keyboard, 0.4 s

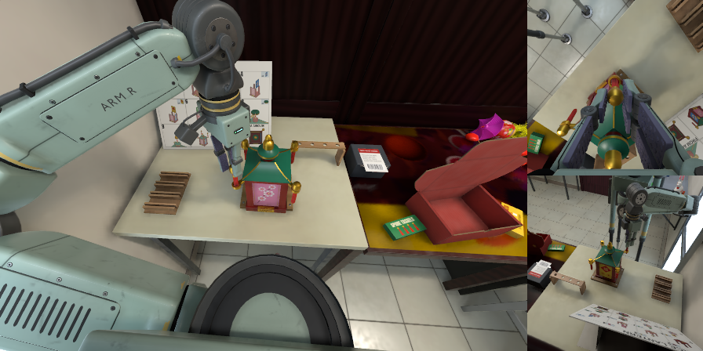R -69 319 288, 0 100 0, -66 0 75, 20. Base. Camera 547, 0 78 63, 100 0 0

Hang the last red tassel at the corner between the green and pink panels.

> d1 f42 x10
